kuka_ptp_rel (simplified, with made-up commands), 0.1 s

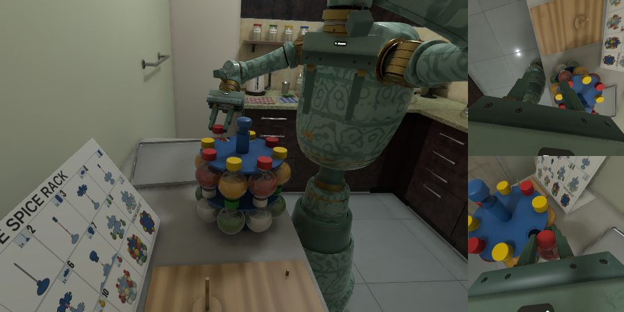R joints 68 27 -72 108 69 -66 -138, 503 32 240, 44 61 -66, 81 -59 1, 35. L joints 113 68 -86 98 156 -142 -44, 422 403 391, 1 -1 -100, 75 -66 1, 60. Torso joints 416. Base. Camera 739 778 510, -33 -84 -42, -94 34 4

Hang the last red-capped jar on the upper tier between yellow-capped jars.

R: PTP_REL {A1 0.09, A2 -1.04, A3 -0.28, A4 -0.24, A5 -0.60, A6 -0.46, A7 0.97}
R: GRIP(25.0)
